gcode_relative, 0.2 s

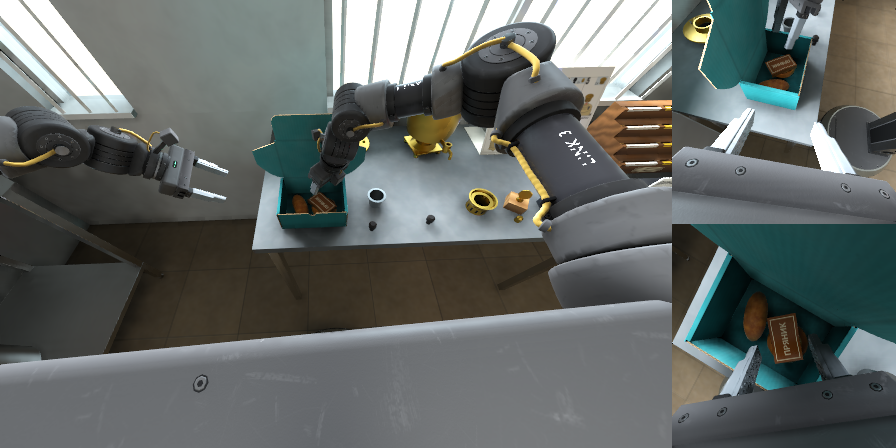R 595 -7 908, 26 22 -94, 65 -76 0, 61. L 542 258 988, 12 -72 -69, -99 -4 -13, 73. Base. Camera 119 -5 1429, 53 -5 -84, -9 -100 0

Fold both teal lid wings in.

T1 G91 G1 X-10.5 Y-24.0 Z29.8 A-0.5 B0.4 C7.2 S54.2
T2 G91 G1 X30.5 Y-11.8 Z18.7 A7.4 B1.6 C-0.9 S60.9
